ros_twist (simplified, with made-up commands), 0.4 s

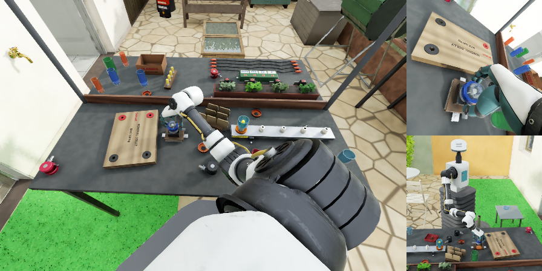R 527 -303 886, 0 -1 -100, 87 50 -1, 62, tips 15 8 124, 24 85 125, 6 85 125, -10 40 66, -21 39 60. Base. Head -43 54. Camera 45 -55 1530, 43 -40 -81, -68 -73 0

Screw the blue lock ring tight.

twist: {linear: {x: 0.002, y: -0.001, z: -0.001}, angular: {x: 0.01, y: -0.01, z: 1.36}}
gripper: {position: 0.056}
thumb: {thumb_x: 0.000, thumb_y: 0.015, thumb_z: 0.000}
index: {index_x: 0.000, index_y: -0.015, index_z: 0.000}
middle: {middle_x: 0.000, middle_y: -0.017, middle_z: 0.000}
ring: {ring_x: 0.000, ring_y: 0.000, ring_z: 0.000}
little: {little_x: 0.000, little_y: 0.000, little_z: 0.000}
cmd_vel: {linear: {x: 0.000, y: 0.000}, angular: {z: 0.000}}
head: {pan: 0.00, tilt: 0.00}
